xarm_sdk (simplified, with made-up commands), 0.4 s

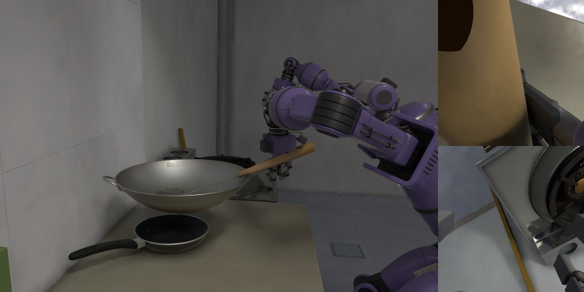R 595 -619 317, 29 12 -95, 53 81 27, 128. L 470 169 164, -5 -4 -100, -58 81 -1, 0. Camera 336 1398 532, 26 -94 -20, -96 -27 1
right.set_servo_cartesian([594.7, -619.0, 316.5, 164.3, 10.0, 144.2])
right.set_gripper_position(849)
left.set_servo_cartesian([470.1, 169.2, 164.1, -179.7, -3.7, -144.3])
left.set_gripper_position(0)

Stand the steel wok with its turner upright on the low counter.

right.set_servo_cartesian([593.4, -619.4, 316.5, 164.3, 10.1, 144.1])
right.set_gripper_position(850)
left.set_servo_cartesian([456.7, 270.6, 158.0, -180.5, 2.7, -139.8])
